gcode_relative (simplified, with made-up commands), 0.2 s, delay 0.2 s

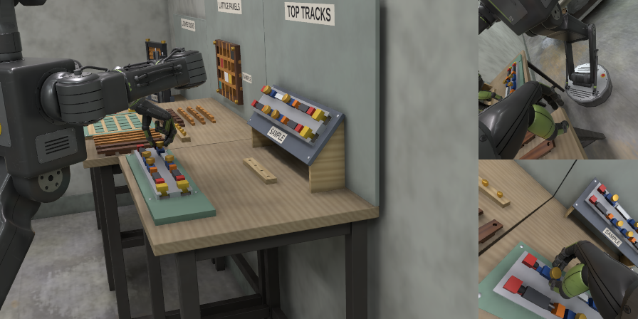R 479 12 66, 0 0 -100, 82 -57 0, 22, tips 14 28 124, 24 65 125, 6 64 125, -10 41 57, -22 40 51. L 403 322 65, 0 0 -100, 66 75 0, 30, tips 15 -24 124, 24 -69 125, 6 -70 125, -10 -40 66, -21 -39 60. Base. Camera -781 -1276 516, 75 59 -28, 60 -80 -6

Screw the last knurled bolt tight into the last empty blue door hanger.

T1 G91 G1 X-0.4 Y0.0 Z-0.2 A-0.1 B0.0 C23.3 S29.5
T1 M100 (middle) 0.0 0.9 0.0
T1 M100 (ring) 0.0 -1.6 3.8
T1 M100 (little) 0.4 -1.5 3.1
